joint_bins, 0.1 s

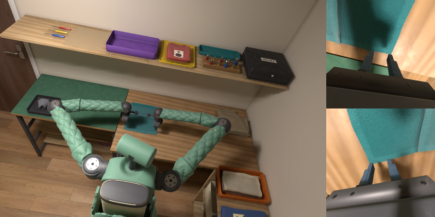R joints 113 40 -113 124 95 -73 -10, 628 -97 64, 9 0 -100, 100 2 9, 35. L joints 101 51 -99 127 90 -84 -13, 624 168 66, 8 0 -100, -100 -2 -8, 36. Torso joints 480. Base. Camera -525 -83 1547, 68 -2 -73, 12 -98 15

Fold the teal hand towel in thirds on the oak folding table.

128 129 128 130 128 128 130 82 128 129 128 130 128 128 129 83 128 128 128 128
